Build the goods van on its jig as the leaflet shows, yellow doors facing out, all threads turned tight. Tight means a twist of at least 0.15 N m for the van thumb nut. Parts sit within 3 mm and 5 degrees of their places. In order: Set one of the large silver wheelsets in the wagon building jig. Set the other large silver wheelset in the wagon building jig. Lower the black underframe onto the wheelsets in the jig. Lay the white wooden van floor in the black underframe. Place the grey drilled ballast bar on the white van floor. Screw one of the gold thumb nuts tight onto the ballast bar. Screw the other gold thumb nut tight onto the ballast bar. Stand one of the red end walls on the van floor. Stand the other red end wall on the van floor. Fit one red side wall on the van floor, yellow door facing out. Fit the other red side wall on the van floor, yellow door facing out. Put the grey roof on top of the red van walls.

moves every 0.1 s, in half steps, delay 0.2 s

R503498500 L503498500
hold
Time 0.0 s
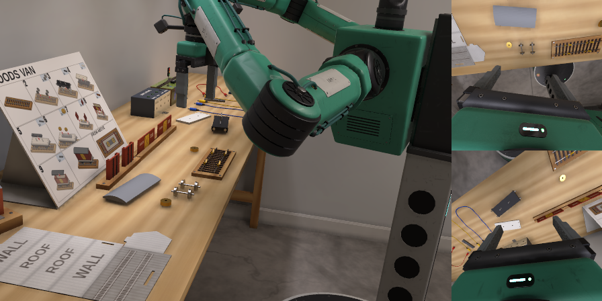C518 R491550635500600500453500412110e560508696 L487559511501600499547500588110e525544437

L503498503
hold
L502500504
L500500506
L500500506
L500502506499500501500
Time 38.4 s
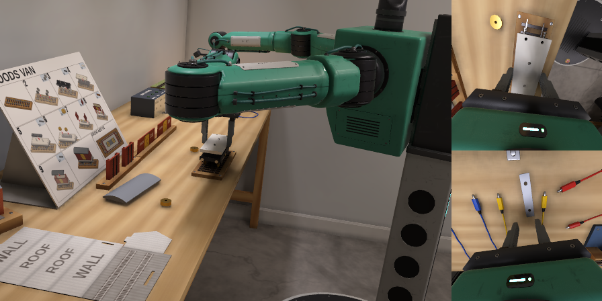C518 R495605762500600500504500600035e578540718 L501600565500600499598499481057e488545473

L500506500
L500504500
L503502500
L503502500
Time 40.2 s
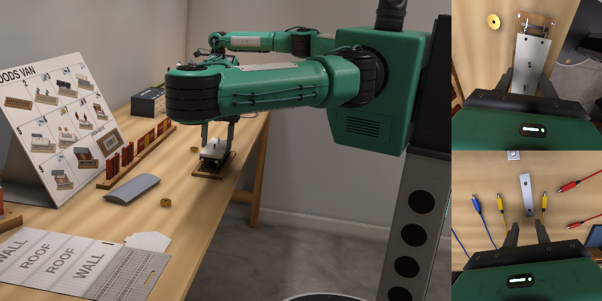C518 R495605762500600500504500600035e578540718 L501603565500600499598499481058e488546473

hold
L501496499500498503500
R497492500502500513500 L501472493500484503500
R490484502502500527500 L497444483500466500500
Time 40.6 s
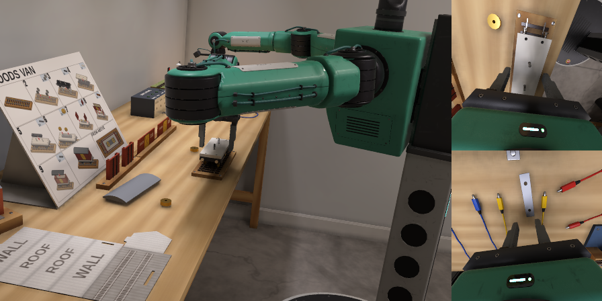C518 R495605762500600500504500600035e578540718 L501602565500600499598500481070e488546473

R486482503502502532500 L488440458501442499500
R480486503502502532500 L479454433501424499500
R479490502501500531500 L473474419500416500500
R477494503501500531500 L471490417500414500471
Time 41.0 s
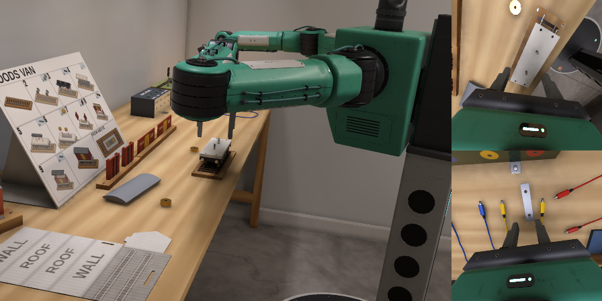C518 R492602763481598501505500600035e587540723 L498592559500600500599500515070e491542468

R479498505502500532500 L471498420500412500500
R480496506502500532500 L473498424500414500500
R480496506502502532500 L474498428500414500500
R479500505502502532500 L474498428500414500500
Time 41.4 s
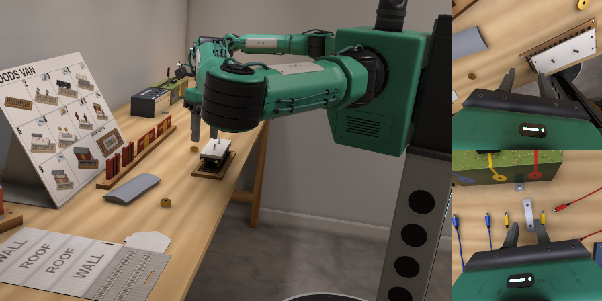C518 R486601764455589502505500600035e598543728 L491590539500600500562500579041e510541447

R482502505502500530500 L473498427500414500500
R487506505502500524500 L474500426500414500500
R493506502500500514500 L476500427500414500500
R499504499 L474498426500414500500
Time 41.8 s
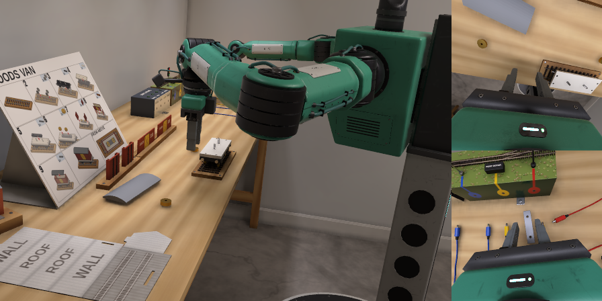C518 R482602765437578503506500600035e604549730 L485590522500600500499500600041e524540437

R501502499 L473500424500416500500e545500476
L473506424499416499500e542502479
L474522426499416499500e536500482
L477540431500420500500e532500487
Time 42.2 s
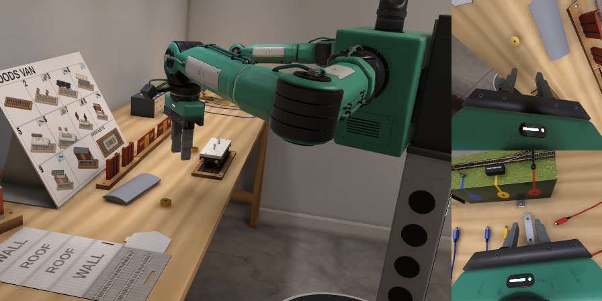C518 R482603765435576503506501600035e604550730 L479591506500600500438500578041e536539432

L485548452499436501500
L491546475499452501500
L497534492500470500500
L501520499500486500500
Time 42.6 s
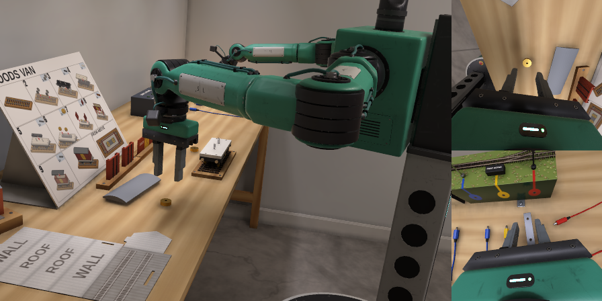C518 R482603765435576503506501600035e604550730 L475601495501600499407501538041e541539430

L503508500
L503504500
L503502500
hold
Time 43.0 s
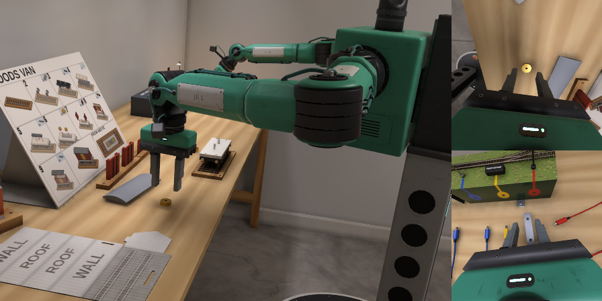C518 R482603765436576503506501600035e604550730 L475604494501600499405501532041e541538430

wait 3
R501498501
R503500503
hold
hold
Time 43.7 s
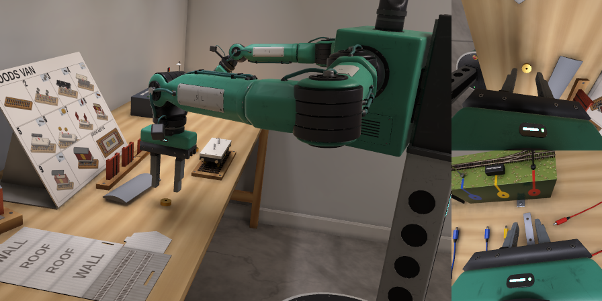C518 R482603765436576503506501600035e604550730 L475604494501600499405501532041e541538430

hold
R500508500
R500518500501502501500
R501528499
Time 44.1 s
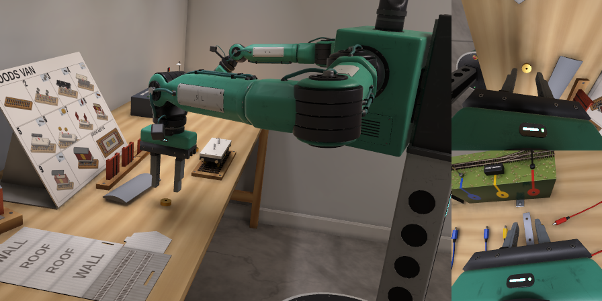C518 R482604765436576503506501600035e604550730 L475604494501600499405501532041e541538430

R503532500
R503526500
R501516499
R501508499
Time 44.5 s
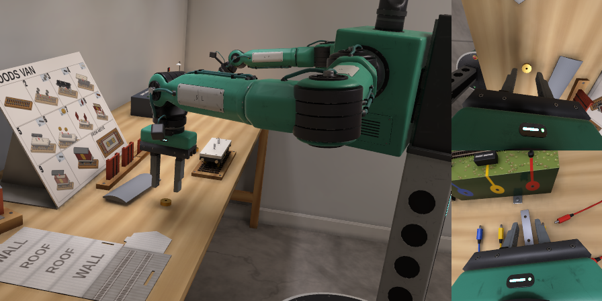C518 R482610765435576504507500600035e603553729 L475604494501600499405501532041e541538430

hold
hold
R503498500500500500478
hold
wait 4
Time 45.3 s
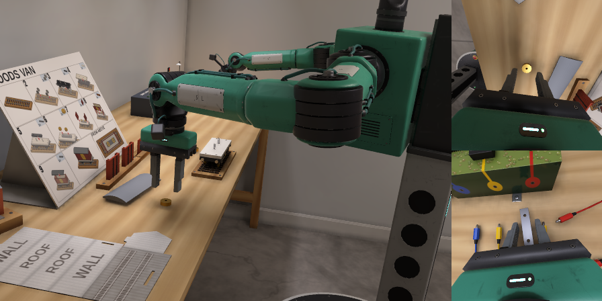C518 R481612765435576504507500600035e603554729 L475604494501600499405501532041e541538430

hold
hold
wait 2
R504472476500496500500
R505448452500490500500
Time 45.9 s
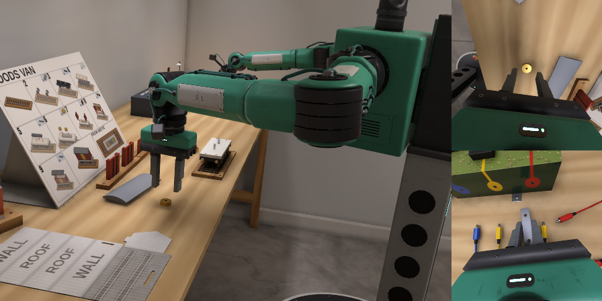C518 R481612765435576504507500600019e603554729 L475604494501600499405501532041e541538430

R508448422500484500500
R510466394500480500500
R509480381500480500500e524484507
R509486381500478500500e516488504
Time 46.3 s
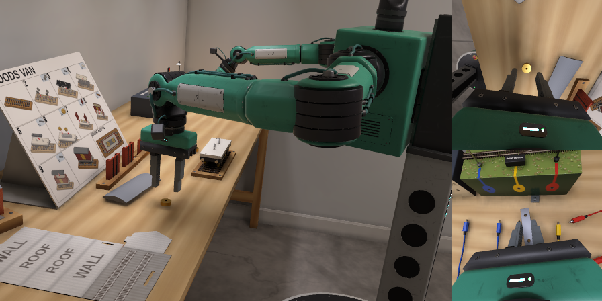C518 R483603749435576498496500600019e610549731 L475604494501600499405501532041e541538430

R509488381499476501500e509492503
R510488380497476500500e501494501
R510488380499474499500e500494500
R510486380500474500500
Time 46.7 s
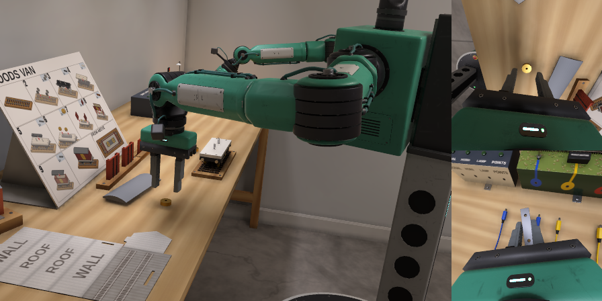C518 R485600722437576486479500598019e613546732 L475605494501600499405501532041e541538430

R511486378500474500500
R511488378500472500500
R512486381499472501500
R512486381499472501500
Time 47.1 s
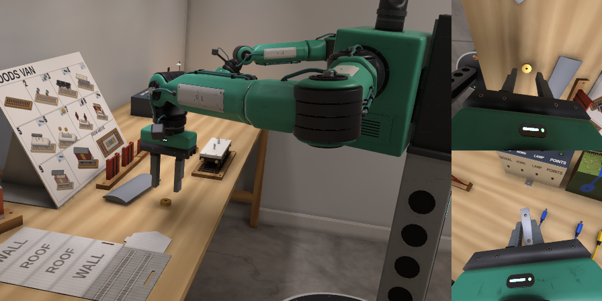C518 R487598695441576474460499591019e610545732 L475604494501600499405501532041e541538430

R512488381500472500500e460494490
R513488379499472499500e454494487
R512486381499474499500e453498485
R514488381500472500500e446496481
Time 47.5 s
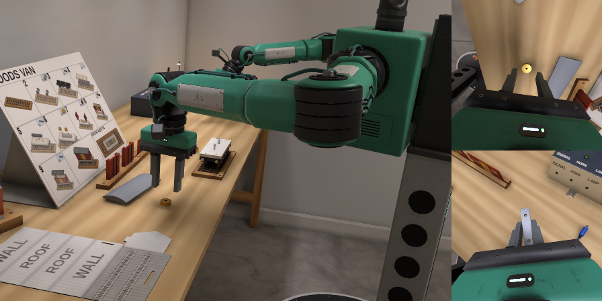C518 R490595669448576462441500581019e603545730 L475604494501600499405501532041e541538430

R513486382500472500500
R513486382499472501500
R513486382499474501500
R514488384500474500500
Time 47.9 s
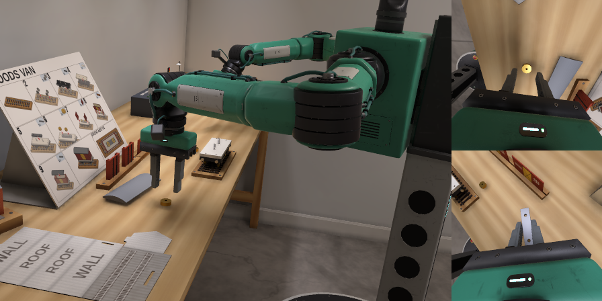C518 R492593645456576453427500568019e594544726 L475605494501600499405501532041e541539430

R514486384500474500500
R514486384499474501500e431494456
R514488384499474501500
R513488385500476500500 L503498500
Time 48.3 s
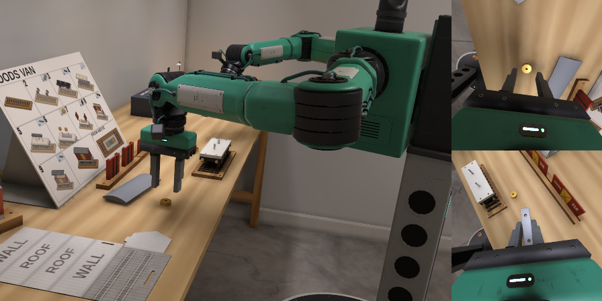C518 R496591615467576444413500550019e575543716 L475604494501600499405501532041e541539430

R513486385500478500500
R514486384500478500500
R516488385500478500500
R515490389499480501500e438500424
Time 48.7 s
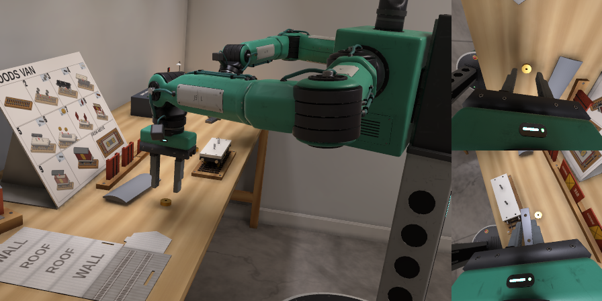C518 R498588589478577440406500533019e559543702 L475605494501600499405501532041e541538430

R512496401497484500500e449502432
R511504419497486500500e459508439
R509516447500490500500
R506522473
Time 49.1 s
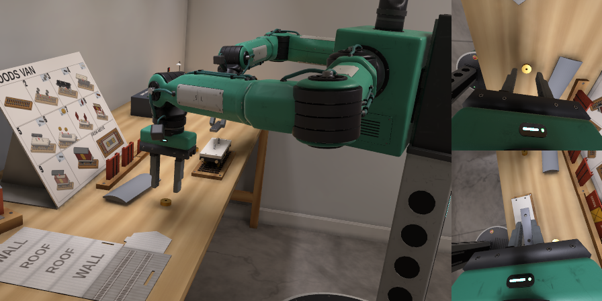C518 R501588567487576437402500520019e548543687 L475605494501600499405501532041e541538430

R504518490499498501500
R503510500
R503506503
R504504501
